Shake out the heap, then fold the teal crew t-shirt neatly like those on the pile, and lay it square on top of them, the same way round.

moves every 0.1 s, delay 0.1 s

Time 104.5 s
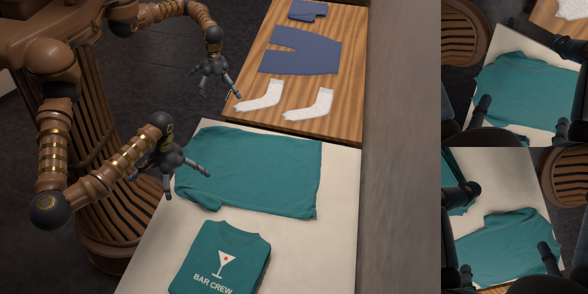C546 R452776473500600500493500600140t500420679i644500660m500579679r354500657e385713394 L493776615499600500560500580140t500580679i646500657m500421679r354500657e457716711

L500499488500502500500 B502503511
L500499487500502500500 B503503512
L500500486500503500500 B503503513
L500500484500503500500 B503504514
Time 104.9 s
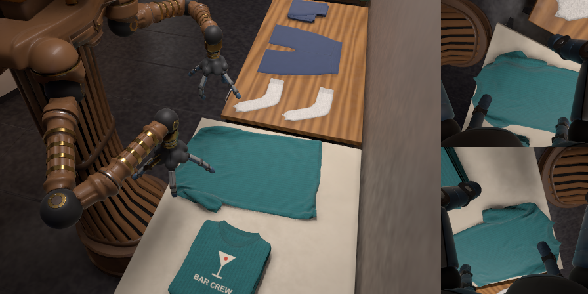C546 R457776477500600500489500599140t500420679i644500660m500579679r354500657e392713396 L493775615500600501560500580140t500580679i646500657m500421679r354500657e459717712

L499499483499503500500 B503504515
L499499483499503500500 B503504517
L500499481500504500500 B503505518
L500499480500504500500 B504505518
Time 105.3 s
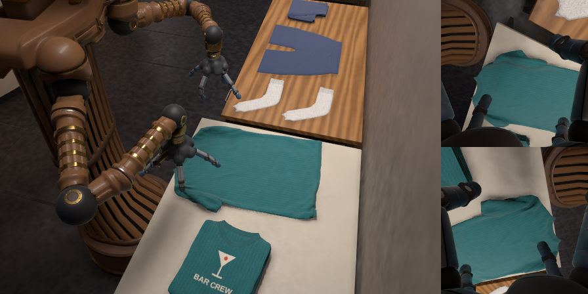C546 R463776483500600500485500599140t500420679i644500660m500579679r354500657e402713399 L493776614500600500560500580140t500580679i646500657m500421679r354500657e460717713

L500500480500504500500 B504505519
L500500479500504500500 B504505520
L500499478499504499500 B504505521
L499499477499504499500 B505505521
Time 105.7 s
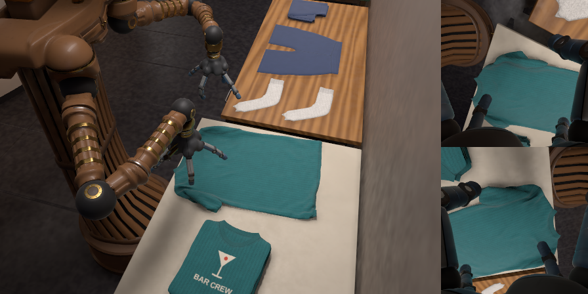C546 R470776491500600500479500598140t500420679i644500660m500579679r354500657e414713404 L493776615499600501560500580140t500580679i646500657m500421679r354500657e463717713

L499499476500504500500e522499482 B505506522
L500500475500504500500e523498480 B504506522
L500500476499505500500e521500479 B504506523
L500499476499505500500e520501480 B505506524
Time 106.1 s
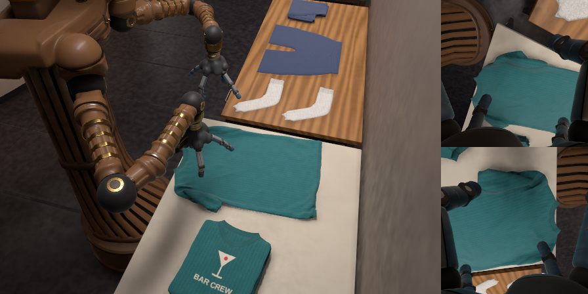C546 R477776501500600500472500596140t500420679i644500660m500579679r354500657e428713410 L493776614500600501560500580140t500580679i646500657m500421679r354500657e466717714

L500499475500504500500 B505506524
L500500474500504500500 B505506523
L500500474499505499500 B505506524
L500499474499505499500 B505506524
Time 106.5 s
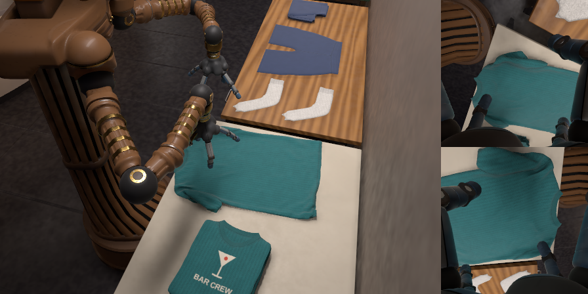C546 R485776511500600500465500594140t500420679i644500660m500579679r354500657e442713417 L492776615499600501560500580140t500580679i646500657m500421679r354500657e467717714

L499499475500505500500 B505507524
L499499475500505500500 B505507524
L500500475499505500500 B505506524
L500500475499504500500e518499479 B505506524
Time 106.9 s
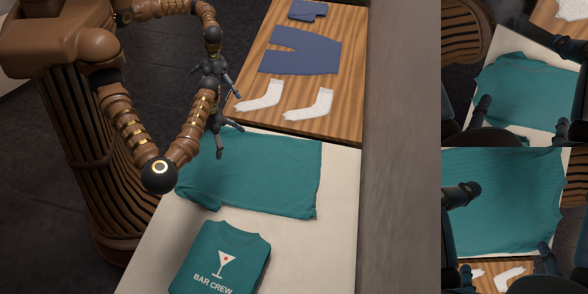C546 R491776523500600500458500591140t500420679i644500660m500579679r354500657e456713426 L492775615500600501560500580140t500580679i646500657m500421679r354500657e468718715

L500499475500504499500 B505506523
L500499476500505499500 B504506523
L500499476499505500500 B504506523
L499499477499504500500 B505506522
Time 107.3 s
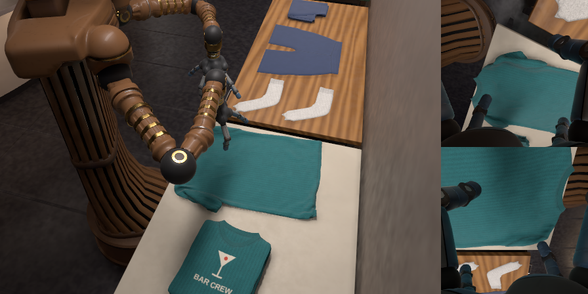C546 R497776535500600500451500587140t500420679i644500660m500579679r354500657e469713435 L493776615500600501560499580140t500580679i646500657m500421679r354500657e469717715

L499500478499504500500 B505505521
L500500478500504500500 B504505521
L500499478500504499500 B504505521
L499499479499504499500 B504505519
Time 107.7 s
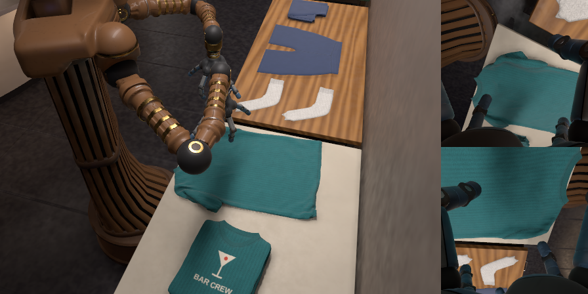C546 R501776546500600500446500584140t500420679i644500660m500579679r354500657e480713445 L492776615499600501560500580140t500580679i646500657m500421679r354500657e469717715

L499499481499503500500e512498484 B504505518
L500499482500503500500 B503505518
L500499483500503500500 B503505517
L499499484499503499500 B503504516
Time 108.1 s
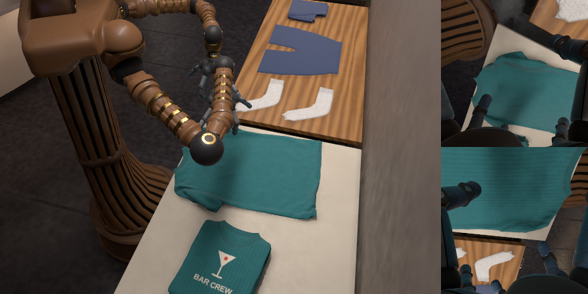C546 R504776556500600500441500581140t500420679i644500660m500579679r354500657e489713454 L492776615499600501559500581140t500580679i646500657m500421679r354500657e468716715

L499500485499503499500 B503504515
L500500486500503500500 B503503514
L499499487500503500500 B503503512
L499499488 B503503511
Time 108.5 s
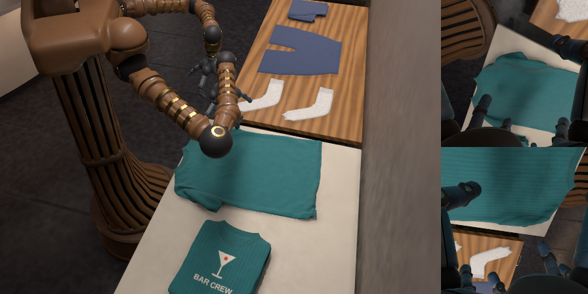C546 R506776564500600500437500578140t500420679i644500660m500579679r354500657e496713461 L492776616500600500559500581140t500580679i646500657m500421679r354500657e467717715

L499499489500502500500 B502503510
L499499492500502500500 B502502509
L499500493 B501502508
L499500494500501499500 B501502506
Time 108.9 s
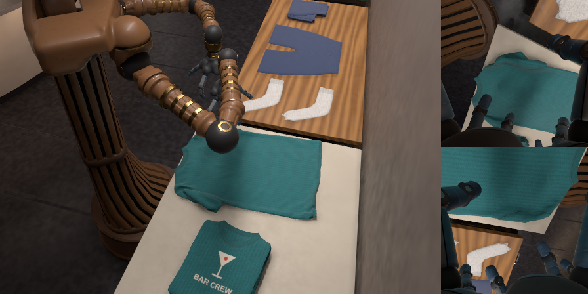C546 R508776570500600500435500576140t500420679i644500660m500579679r354500657e501713466 L492775616499600501559500581140t500580679i646500657m500421679r354500657e467717715

L499499495 B501501505
L499499496499501500500 B501501504
hold
hold
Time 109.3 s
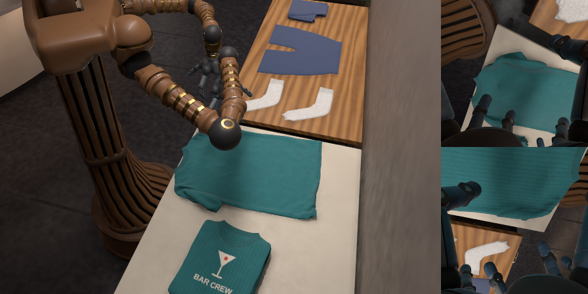C546 R508776572500600500433500575140t500420679i644500660m500579679r354500657e503713469 L492776616500600500559500581140t500580679i646500657m500421679r354500657e466717715

L498499500
hold
hold
hold
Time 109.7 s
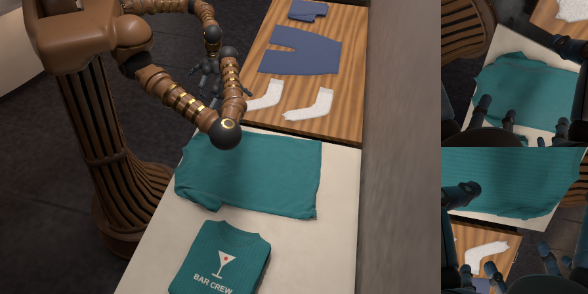C546 R508776573500600500433500575140t500420679i644500660m500579679r354500657e503713469 L492776616500600500559500581140t500580679i646500657m500421679r354500657e466717715

hold
R498501501
R498504500e500505501 L498498500e501502500
R499508500e501510501 Le502504499
R499511500e501513501 Le502506499
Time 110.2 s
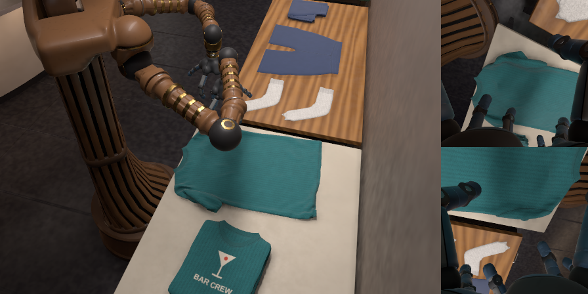C546 R508778573500600500433500575140t500420679i644500660m500579679r354500657e503714469 L492775615500600500559500581140t500580679i646500657m500421679r354500657e466717715

R499513501e501515501 Le502507499
R499516501e501517501 Le502508499
R498518501e501519501 L499499501e503509499
R498518500e501520501 L499499501e503509499
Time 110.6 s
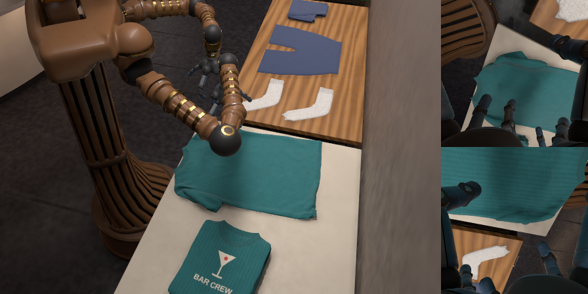C546 R508785573500600500433500575140t500420679i644500660m500579679r354500657e503720469 L492775615500600500559500581140t500580679i646500657m500421679r354500657e467720715

R499517500e500519501 Le503509499
R499516500e500518501 Le502508499
R498514501e501516501 Le502507499
R498511501e501513501 L499500500e502507499
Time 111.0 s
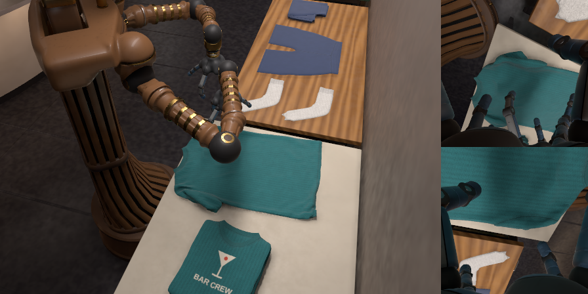C546 R508793572500600500433500575140t500420679i644500660m500579679r354500657e503729469 L492775616500600500559500581140t500580679i646500657m500421679r354500657e468724715

R499507501e501509501 Le501505499
R499504500 L498500501
hold
hold
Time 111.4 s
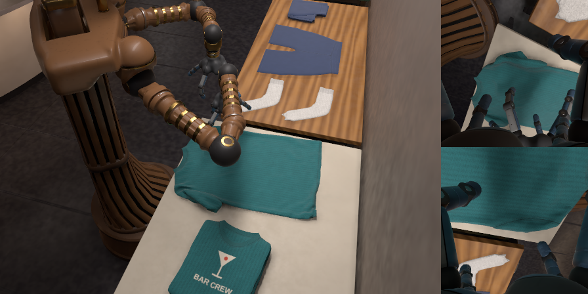C546 R508796572500600500433500575140t500420679i644500660m500579679r354500657e503733469 L492775616500600500559500581140t500580679i646500657m500421679r354500657e469726715

hold
R501500494t500506500i502500498m500494500 L499504501500501500500t500494500m500506500e499497503
R503500485t500512500m500489500 L500508503500502500500t500489500m500511500e498492505
R506499473t500512500m500488500 L500512504500504499500t500488500m500513500e497492505
R511499466t500511500i503500497m500488500 L500515504500506499500t500489500m500512500e496497507
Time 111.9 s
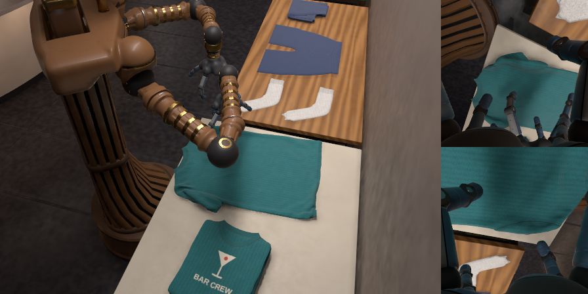C546 R509796569500600500433500574130t500426679i643500660m500575679r354500657e500733466 L492777616499600500560500580130t500575679i646500657m500425679r354500657e468724716

R517499469t500511500m500488500 L499516503499507499500t500489500m500512500
R523499476500502500500t500511500m500488500 L499515502498508499500t500489500m500512500
R530499485499505500500t500512500m500488500 L500515501497508499500t500488500m500512500
R535499491499508499500t500512500m500488500 L500515501497508498500t500488500m500512500
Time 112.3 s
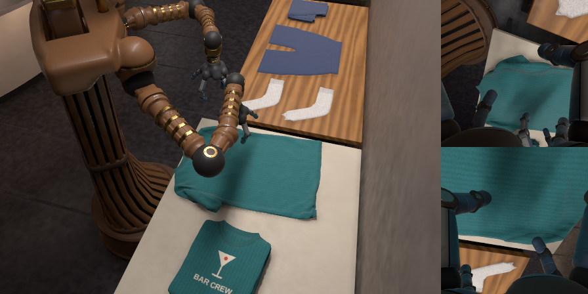C546 R517796556500600500434500575101t500440679i642500661m500561679r354500657e489731456 L493784617501600499569500573101t500560679i646500657m500440679r354500657e466725718

R539499494500509499500t500512500m500488500 L500515501498508498500t500488500m500512500
R541499496500509499500t500512500m500488500e512497510 L499515500498508499500t500488500m500512500
R542499498500509499500t500505500m500489500e515496512 L500514499497508498500t500499500m500501500
R543499499500509499500t500505500m500495500e517498515 L500514500497508498500t500492498i497500503m500511497r503500503
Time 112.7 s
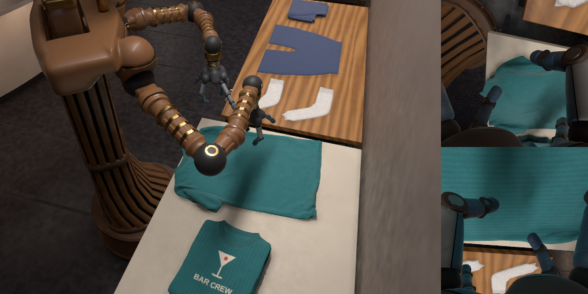C546 R535796552499600500444500583073t500455679i642500661m500547679r354500657e492730458 L493792617502600495578502563073t500545679i646500657m500454679r354500657e464730720

R543499500500509499500t500501500m500499500e518500517 L500513500498508498500t500497500i501500500m500502500r501500500
R542499501500509499500t500506498i502500498m500494498r501500501e518498517 L500512500498508498500t500495500m500504500
R540499503499510499500t500501500i504500496m500498500r499500500 L500512499497508499500t500499500i501500499m500501500r499500499
R538499504499511498500t500504499i503500497m500494498r501500501 L500512498497508499500t500490496i496500504m500515495r499500499
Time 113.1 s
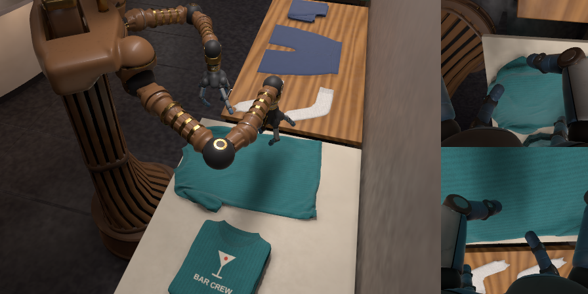C546 R555796552499600500457499590062t500459679i642500661m500541679r354500657e499729464 L494798616504600491585502552062t500540679i646500657m500459678r358500661e462735722

R537501506500513498500t500506498i500500499m500491497r505500505 L501511499498508498500t500500501i499500500m500501501r495500496
R536504508500514499500t500499501i503500497m500501501r501500500 L500510498498508498500t500497499i499500501m500504499r497500497
R536506511500514499500t500497501i503500497r499500499e521501526 L500509498497508498500t500505502i502500498m500493503r495500496
R537508513500513498500i504500497 L501508498497508498500r496500496
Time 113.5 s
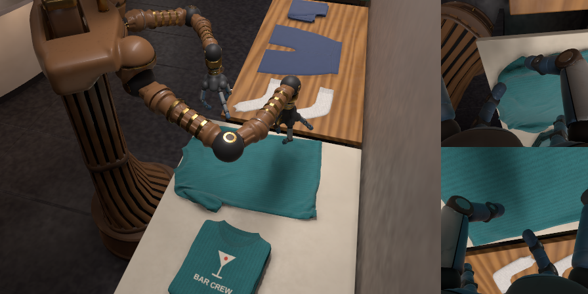C546 R572797554499600500475499597049t500465677i638500664m500533676r357500660e507730473 L495803615504599487591502541053t500537678i644500659m500464677r357500661e460738723

R536510515499513498500 L501507498498508499500
R536512517499514498500 L501507496498508499500r499500498
R536514519500514498500i505500496e521506537 L501506495497508498500
R534515521500514499500i505500496e520504539 L501504496497508498500
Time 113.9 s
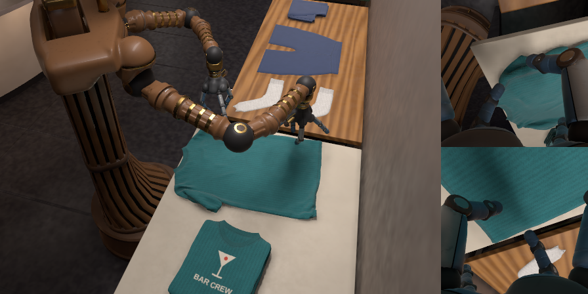C546 R589802560499600500496500600059t500460679i641500662m500539679r354500657e516731486 L496807614504598483596501529060t500539679i646500658m500460679r354500657e459741724

R532514522500513499500i504500496e519504541 L501502496498507499500r499500500
R528513521500511498500 L500502496498507499500r500500501
R520510516499508498500i502500498 L500501496498505499500r500500501
R513506511499506498500i505500496 L500500497499503499500
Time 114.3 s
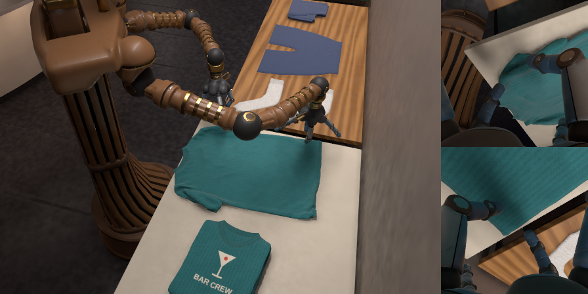C546 R604809569498600500515500599059t500460679i643500660m500539679r354500657e524733503 L497809611503598479599500517060t500539679i646500657m500460679r353500657e458743724

R506502506500503498500
Ri503500497
R498499501
hold
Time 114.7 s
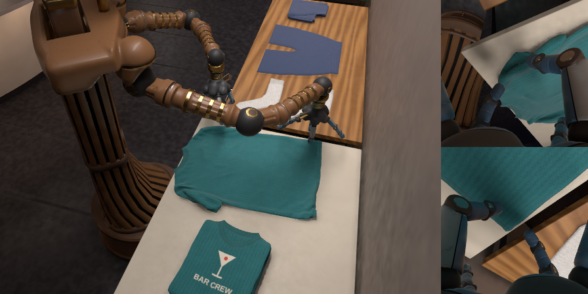C546 R608811571499600500521500598059t500460679i647500657m500539679r354500657e525734508 L497809610503598478599500514060t500539679i646500657m500460679r355500658e459743723

hold
hold
R498498502 L499499501
L498499502
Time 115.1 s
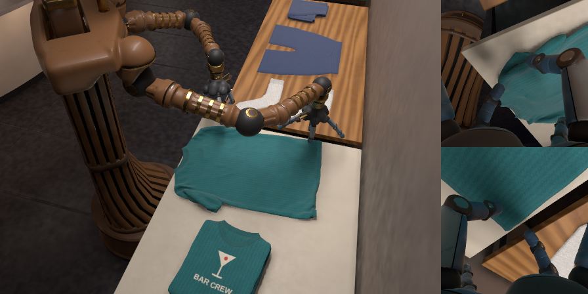C546 R608811572500600500521500598059t500460679i646500657m500539679r354500657e525734508 L497809611503598478599500514060t500539679i646500657m500460679r355500658e459743723

R498498502
hold
hold
hold
R502500500t500504500m500495500 L499502499t500499500m500502500
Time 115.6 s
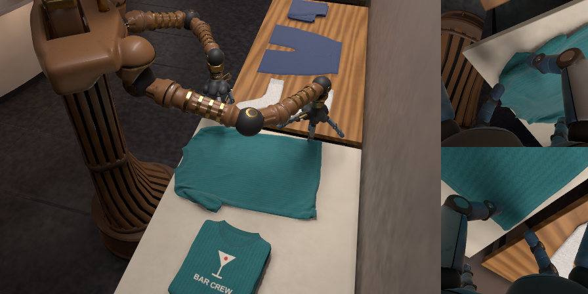C546 R608811572500600500521500598059t500460679i646500657m500539679r354500657e525734508 L497809611503598478599500514060t500539679i646500657m500460679r355500658e458743724

R506501501 L500505498t500494498i497500503m500509497r501500501
R510504502t500504500m500495500 L500509497t500499500i500501500m500502500r499500499
R514507502t500504500m500496500 L500512496t500494498i496500503m500509497r501500501
R515509502t500502499i499500501m500495498r501500501 L499514496t500502501i501500499m500497501r499500499e501506496
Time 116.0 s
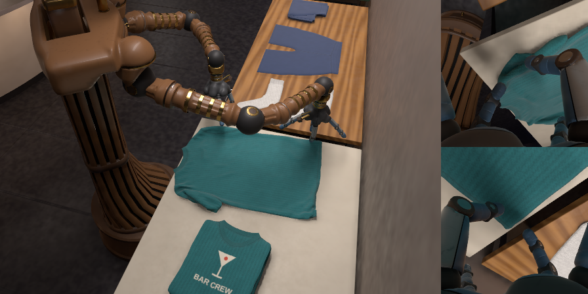C546 R611812572500600500521500598051t500464679i646500657m500535679r354500657e526734511 L498811610503598478599500514051t500536678i645500659m500465677r355500659e459744723

R514509502t500508497i494500505m500488495r505500505 L499515495t500498499i500499500m500503499r500500499e501506496
R511510502t500501500i500500501m500499500r499500500 L500515495t500503502i503500498m500496502r498500498
R507512502t500504499i498500502m500494498r502500502 L500515496r497500497
R504513501t500497502i503500497m500506503r498500498 L499515496t500502501
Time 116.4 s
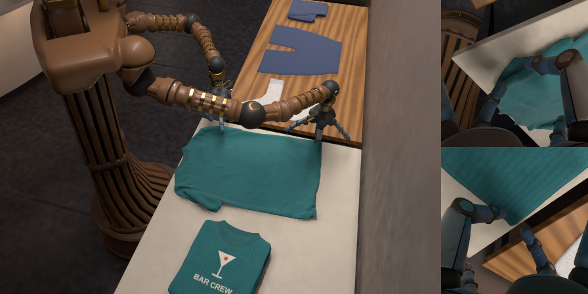C546 R618817573499600500521500598037t500470677i643500660m500526676r356500660e528736520 L498818608503598478599500514050t500535678i645500658m500466677r358500661e459747720

R501513501t500499502 L499515495
R499513500t500498501r497500497 L499515496m500499500r496500496
R498513500 L499513497
R498510500 L499509498
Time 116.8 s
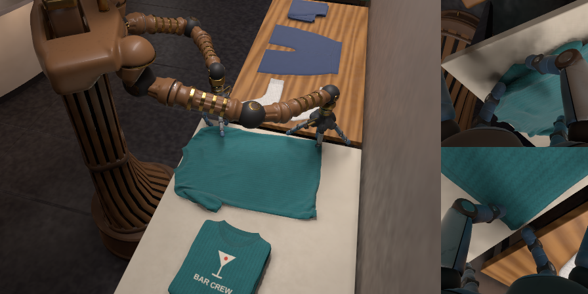C546 R620824573499600500521500598044t500468679i645500658m500531679r357500660e528739523 L498826605503598478599500514055t500537679i646500658m500463679r357500660e459752718

R499506500r496500496 L499506499r497500497
R499503500
R498500501
Lr497500497
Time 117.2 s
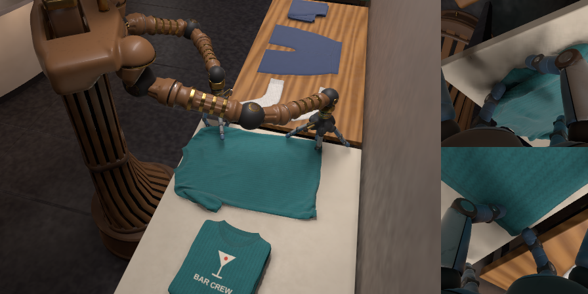C546 R620828573500600500521500598045t500468678i646500657m500532679r357500660e528741524 L498829605503598478599500514055t500537679i646500658m500463679r358500661e459753717

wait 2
Lr497500497
R498499500 L499500500
R498501500 L499502500r497500497
R498502500 L499503500r497500497
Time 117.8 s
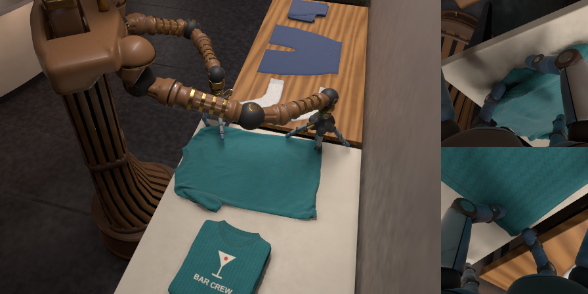C546 R620828573500600500521500598045t500468678i646500657m500532679r357500660e528741524 L498829605503598478599500514055t500537679i646500658m500463679r360500662e459753717

R498502500 L499504500r497500497
R498503500t500500501e503498508 L499506500r497500497
R499504500t500499501e502500508 L498507500r493500494
R499505501t500498502 L498508499t500497499i498500501m501504499r494500495
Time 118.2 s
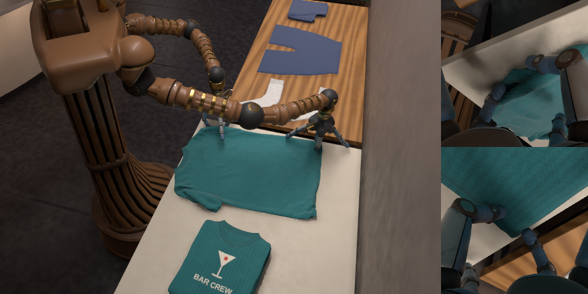C546 R619829573500600500521500598044t500469678i646500657m500532679r357500660e528740524 L498829605504598478599499514054t500537678i646500658m499464678r362500664e459754717

Lt500494498i494500505m501508498r498500498
Rt500497502 Lt500491497i493500506m501511496r505500504
L499507500i492500506m501509497r508500507
Li492500506m500504499r507500505
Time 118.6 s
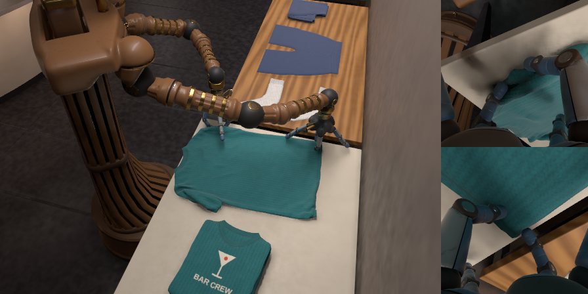C546 R619829573500600499521501598043t500469678i646500657m500532679r357500660e528741525 L499829604504598478599499514043t500533676i641500661m500470675r362500664e459754717

Rt500496502 Lt500508504i507500494m500488505r491500492
Lt500511505m500485506r487500489
Lt500512506m500483507r489500491
Rt500496503 Lt500512505m501483506r494500495
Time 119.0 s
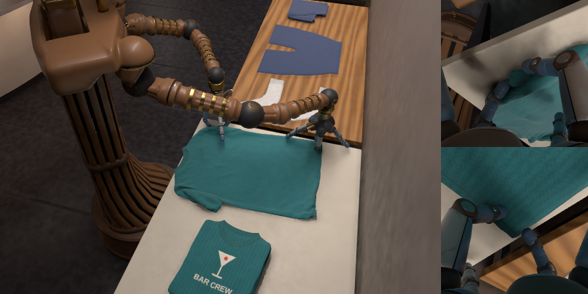C546 R619829573500600499521501598043t500469678i646500657m500532679r357500660e529741525 L499830604505598478599498514040t500531676i643500661m499471675r360500662e459754717

Rt500495503m500501500 Lt500513506m501483506
Lt500513505m502483506
Lt500513505m502484506
Rt500495502 Lt500513505m503485506
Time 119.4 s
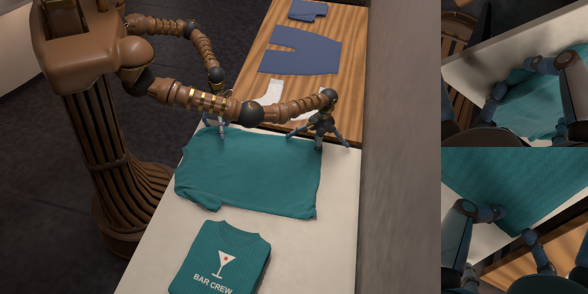C546 R619829573500600499521501598044t500469679i646500657m500533679r357500660e529740526 L498829604504597478599499514050t500534678i646500658m499465677r354500657e459754717

R498505500t500503501m500496500r497500497 L499507501t500501503m502497503
R498504500t500504500m500495500 L499506501t500497501m501502501
R498503500t500505500 L499506500t500495500m501504500
R499502501t500498500m500495500r497500497 L498505500t500494499m501505500
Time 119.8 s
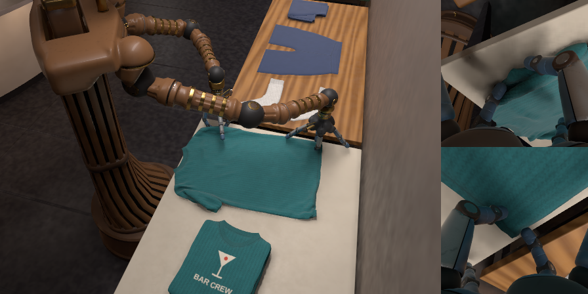C546 R619829573500600498521502598037t500473678i646500657m500529679r357500661e529740525 L499829604504598478599499514051t500534679i646500658m499464679r354500657e459754717

R498501502m500495500 Lm501504500
Rm500495500 Lt500495500m501504501
R498501500m500495500 Lt500496501
Rm500495500 Lm502504501
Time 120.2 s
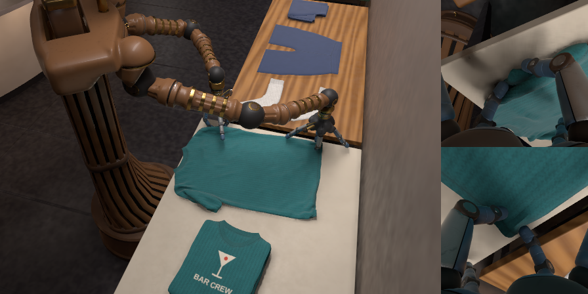C546 R620829573500600499521501598033t500472678i646500657m500524679r358500661e528741525 L499829604504598478599499514039t500528678i646500658m498470678r354500657e459754717

Rm500495500 Lt500496500m502504500
Rm500495500 L498504501t500495500m501505500
Rm500495500 Lt500495500m501505500
Rm500495500 Lt500495500
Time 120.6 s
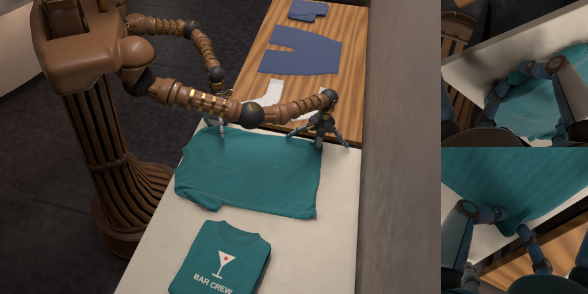C546 R620829573500600500521500598027t500472677i646500657m500519679r358500661e528741524 L499829604504598478599499514029t500523679i646500658m499475678r354500657e459754717

Rm500495500 L498504500t500495500m501504500
Rm500495500 Lt500495500m501504500
Rm500495500 Lt500496500m501504500
Rm500494500 Lt500496500m501504500
